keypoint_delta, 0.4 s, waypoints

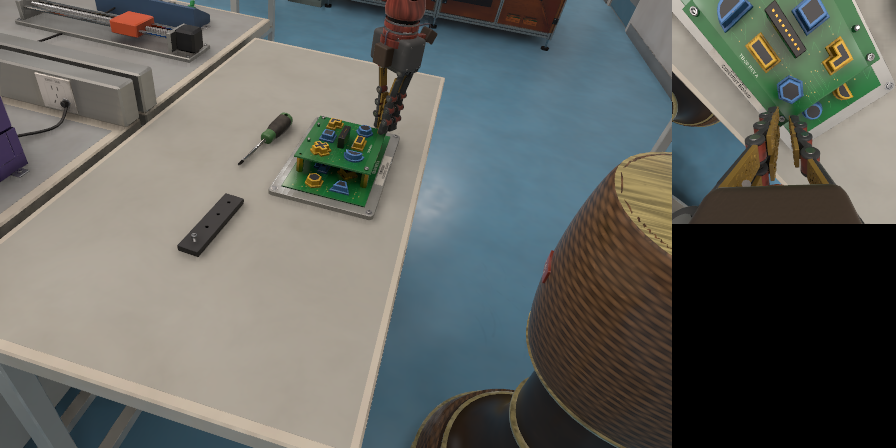R 150 456 873, 1 100 0, -65 0 76, 13. Camera 531, 7 65 76, 99 -11 0

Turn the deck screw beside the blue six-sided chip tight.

R505503497501500496495500503
